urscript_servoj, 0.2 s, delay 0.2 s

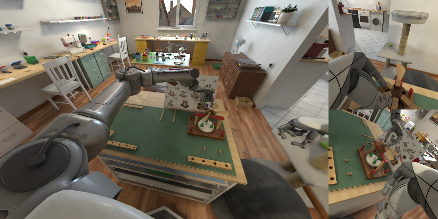R joints 75 85 -76 115 108 -45 -17, 604 -303 241, 0 0 -100, 52 85 0, 6, tips 17 35 123, 18 67 124, 7 47 80, -11 44 71. L joints 78 43 -73 72 125 -46 1, 738 38 201, -38 -47 -80, -77 64 -2, 10, tips 16 -32 134, 16 -69 136, 7 -48 78, -11 -43 71. Torso joints 720. Base. Camera 132 38 647, 66 35 -66, 47 -88 0
servoj([1.3167, 1.4761, -1.3202, 2.0114, 1.8769, -0.7786, -0.3034]) # right
rq_move(239) # right
set_thumb([0.017, 0.035, 0.123]) # right
set_index([0.018, 0.067, 0.124]) # right
set_middle([0.007, 0.047, 0.080]) # right
set_ring([-0.011, 0.044, 0.071]) # right
servoj([1.3629, 0.7428, -1.2798, 1.2610, 2.1816, -0.7941, 0.0092]) # left
rq_move(230) # left
set_thumb([0.016, -0.032, 0.134]) # left
set_index([0.016, -0.069, 0.136]) # left
set_middle([0.007, -0.048, 0.078]) # left
set_ring([-0.011, -0.043, 0.071]) # left
set_torso([0.720])
set_base([0.000, 0.000, 0.0000])

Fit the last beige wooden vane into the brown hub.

rq_move(240) # right
set_index([0.018, 0.066, 0.124]) # right
servoj([1.4145, 0.8940, -1.3473, 1.3366, 2.2361, -0.9070, 0.1735]) # left
rq_move(232) # left
set_thumb([0.015, -0.032, 0.134]) # left
set_middle([0.007, -0.047, 0.080]) # left
set_ring([-0.011, -0.043, 0.070]) # left
set_base([0.000, 0.000, 0.0004])
